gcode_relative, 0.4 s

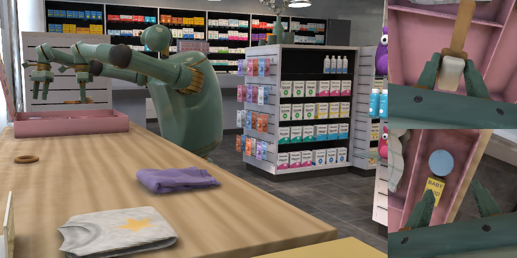R 712 -191 138, 17 11 -98, 53 -85 0, 58. L 544 2 135, 0 0 -100, -10 -99 0, 37. Base. Camera 796 1743 267, -41 -90 -15, -91 41 1

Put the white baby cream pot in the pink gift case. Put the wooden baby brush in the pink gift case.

T1 G91 G1 X-19.5 Y-57.3 Z14.0 A1.1 B-2.7 C-12.3 S50.7
T2 G91 G1 X-7.0 Y-68.0 Z-8.5 A0.4 B0.2 C2.6 S19.7
